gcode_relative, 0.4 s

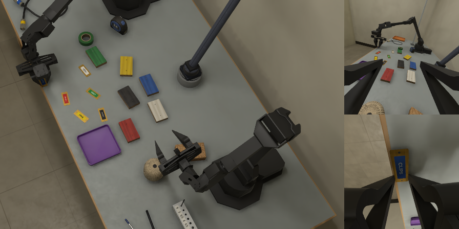R 544 -207 16, -2 33 -94, -100 1 3, 23. L 277 281 209, 6 -98 -16, -98 -9 16, 66. Camera 692 787 1603, -30 -36 -88, -88 46 11

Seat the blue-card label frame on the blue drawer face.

T1 G91 G1 X-56.3 Y24.1 Z24.0 A-0.2 B-0.8 C0.2 S20.8
